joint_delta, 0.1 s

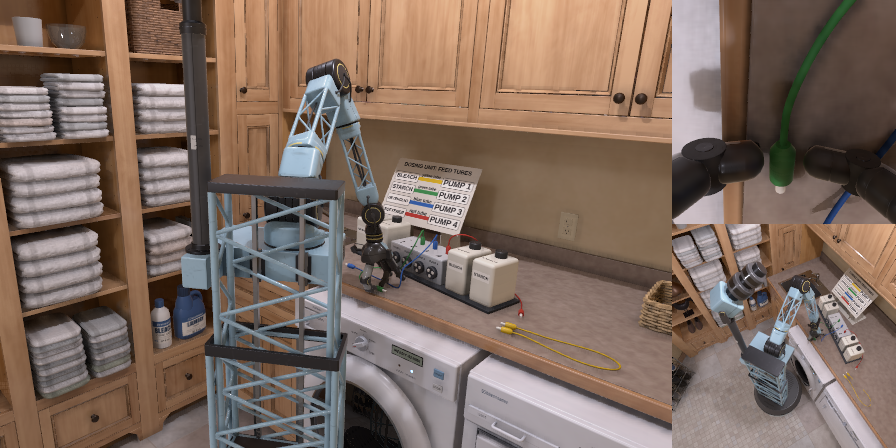R joints -2 47 -25 130 67 12 -53, 490 -195 969, -3 -11 -99, 87 -48 3, 26, tips 0 -26 158, 30 125 157, 0 23 160, -30 119 162. Torso joints 728. Base. Camera -1172 -322 1669, 95 16 -27, 18 -98 2

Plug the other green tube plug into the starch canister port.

R514502516499509489488496t500504500i500500500m500497500r500506494 B500500500
